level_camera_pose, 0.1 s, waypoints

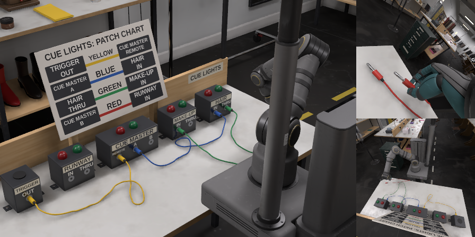R 386 1043 1691, -1 100 6, 86 4 -52, 7, tips 13 29 104, 19 50 105, 4 48 105. Base. Camera 1120, 0 51 86, 100 0 0
R597761673499600506586504448007t500500500i500500500m500500500 B500500500

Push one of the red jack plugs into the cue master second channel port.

R582761668498600505594503466000t501513495i498490496m499496498
